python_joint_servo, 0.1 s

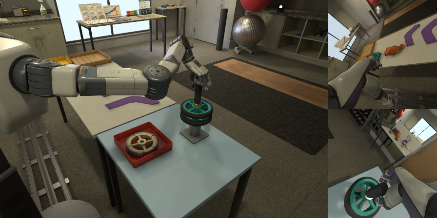R joints 74 57 -64 68 39 -104 94, 594 -575 306, 0 0 -100, -5 -100 0, 43, tips 15 17 124, 24 75 125, 6 76 125, -10 40 60, -21 39 54. L joints -17 69 51 120 77 -92 14, 405 478 396, 0 0 -100, -100 0 0, 96, tips 15 12 123, 21 -106 124, 4 -106 125, -13 -107 122, -28 -104 102. Torso joints 740. Base. Camera -328 -791 765, 77 34 -54, 40 -92 0
right.servo_j([1.300, 0.989, -1.112, 1.194, 0.688, -1.817, 1.633])
right.gripper.move(0.043)
right.move_thumb(0.015, 0.017, 0.124)
right.move_index(0.024, 0.075, 0.125)
right.move_middle(0.006, 0.076, 0.125)
right.move_ring(-0.010, 0.040, 0.060)
right.move_little(-0.021, 0.039, 0.054)
left.servo_j([-0.293, 1.212, 0.888, 2.099, 1.350, -1.606, 0.238])
left.gripper.move(0.096)
left.move_thumb(0.015, 0.012, 0.123)
left.move_index(0.021, -0.106, 0.124)
left.move_middle(0.004, -0.106, 0.125)
left.move_ring(-0.013, -0.107, 0.122)
left.move_little(-0.028, -0.104, 0.102)
torso.move(0.740)
base.move(0.000, 0.000, 0.000)

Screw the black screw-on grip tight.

right.servo_j([1.228, 1.152, -1.079, 1.388, 0.787, -1.528, 1.257])
right.move_thumb(0.015, 0.018, 0.124)
right.move_index(0.024, 0.076, 0.125)
right.move_ring(-0.010, 0.039, 0.063)
right.move_little(-0.022, 0.039, 0.055)
left.servo_j([-0.293, 1.214, 0.885, 2.096, 1.350, -1.603, 0.238])
